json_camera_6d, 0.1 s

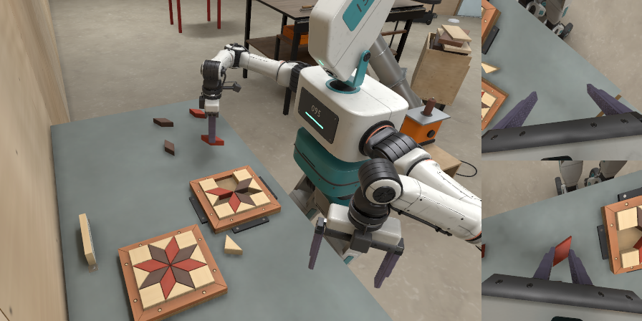R -106 -91 1267, -5 79 61, 3 62 -79, 35. L 224 238 732, -4 79 62, 95 22 -22, 128. Base. Camera 1657, 4 -79 -62
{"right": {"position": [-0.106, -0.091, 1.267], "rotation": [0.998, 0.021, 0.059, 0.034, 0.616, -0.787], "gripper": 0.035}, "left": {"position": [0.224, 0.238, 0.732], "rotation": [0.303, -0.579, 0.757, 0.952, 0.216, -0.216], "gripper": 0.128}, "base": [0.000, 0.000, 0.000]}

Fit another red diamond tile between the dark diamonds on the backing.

{"right": {"position": [-0.080, -0.066, 1.225], "rotation": [0.992, -0.038, 0.123, 0.120, 0.619, -0.776], "gripper": 0.025}, "left": {"position": [0.224, 0.238, 0.732], "rotation": [0.303, -0.579, 0.757, 0.952, 0.217, -0.216], "gripper": 0.128}, "base": [0.000, 0.000, 0.000]}
